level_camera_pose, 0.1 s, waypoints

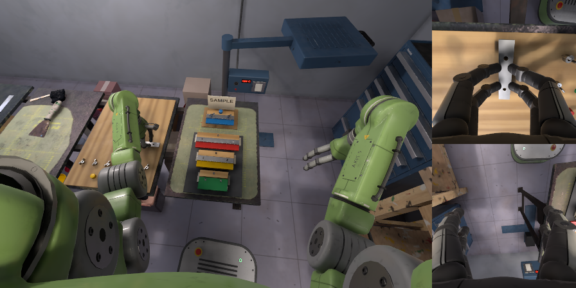R 374 576 273, 0 100 0, -99 0 17, 126, tips 18 -74 147, 18 74 147, -18 74 147, -18 -74 147. L -319 742 471, 0 100 0, -10 0 -100, 9, tips 18 13 144, 18 -12 144, -18 -12 145, -18 16 145. Base. Camera 780, 0 85 53, 100 0 0
R594644318500600500401500517126t500500500i500500500m500500500r500500500 L420686368500600500490500400009t500500500i500500500m500500500r500500500 B500500500

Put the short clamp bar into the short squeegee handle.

L424677365500600500491500400000t500479489i500530482m500533480r500467481
